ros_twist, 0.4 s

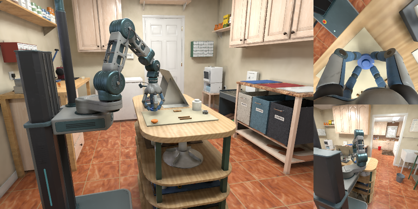R 429 93 46, 0 0 -100, 100 3 0, 43, tips 0 -30 157, 31 0 157, 0 32 157, -31 0 157. Base. Camera 215 -1033 356, 20 95 -25, 98 -21 -2

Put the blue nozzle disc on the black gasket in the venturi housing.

twist: {linear: {x: -0.002, y: -0.001, z: 0.049}, angular: {x: 0.00, y: 0.00, z: 0.00}}
gripper: {position: 0.028}
thumb: {thumb_x: 0.000, thumb_y: 0.000, thumb_z: 0.000}
index: {index_x: 0.000, index_y: 0.000, index_z: 0.000}
middle: {middle_x: 0.000, middle_y: 0.000, middle_z: 0.000}
ring: {ring_x: 0.000, ring_y: 0.000, ring_z: 0.000}
cmd_vel: {linear: {x: 0.000, y: 0.000}, angular: {z: 0.000}}
